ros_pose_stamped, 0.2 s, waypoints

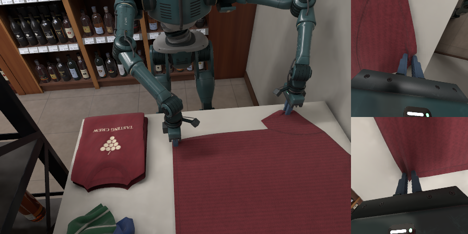R 578 -68 814, 0 0 -100, 100 0 0, 11. L 455 438 815, 1 -1 -100, -100 1 -1, 12. Base. Camera 1237 -53 1678, -68 -1 -73, 6 100 -6
right_pose: {position: {x: 0.5785, y: -0.0682, z: 0.8144}, orientation: {x: 0.708, y: 0.706, z: -0.001, w: 0.002}}
right_gripper: {position: 0.0114}
left_pose: {position: {x: 0.4553, y: 0.4378, z: 0.8145}, orientation: {x: -0.705, y: 0.709, z: -0.006, w: 0.001}}
left_gripper: {position: 0.0123}
base: {forward: 0.0000, left: 0.0000, turn_left: 0.000}

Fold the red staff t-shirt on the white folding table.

right_pose: {position: {x: 0.5770, y: -0.0687, z: 0.8099}, orientation: {x: 0.708, y: 0.706, z: -0.004, w: 0.000}}
right_gripper: {position: 0.0094}
left_pose: {position: {x: 0.4550, y: 0.4386, z: 0.8105}, orientation: {x: -0.705, y: 0.709, z: 0.000, w: -0.001}}
left_gripper: {position: 0.0093}
base: {forward: -0.0001, left: 0.0001, turn_left: 0.000}
